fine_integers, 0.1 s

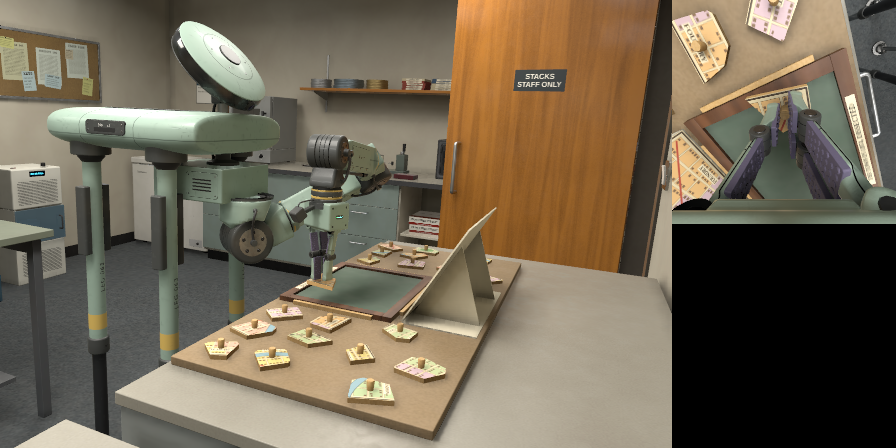R 499 -122 87, 1 0 -100, -90 43 -1, 8. Base. Camera 950 -1096 403, -40 90 -20, 91 41 4
49865,-12236,8689,-16662,26533,-144,812,0,0,0

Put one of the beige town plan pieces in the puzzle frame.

46325,-10743,7448,-19100,24910,-69,0,2,0,0
